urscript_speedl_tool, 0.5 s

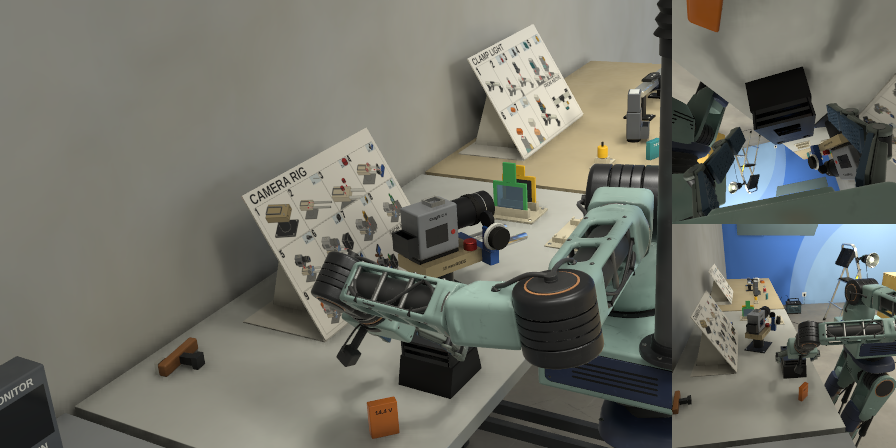R 64 785 1400, 41 71 58, -81 0 58, 124. Base. Camera 870, -4 38 93, 100 10 0

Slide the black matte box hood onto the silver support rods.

speedl(in_tool([0.000, 0.000, 0.065, 0.00, 0.00, 0.00]), a=5)
rq_move(26)
set_base([0.000, 0.000, 0.000])
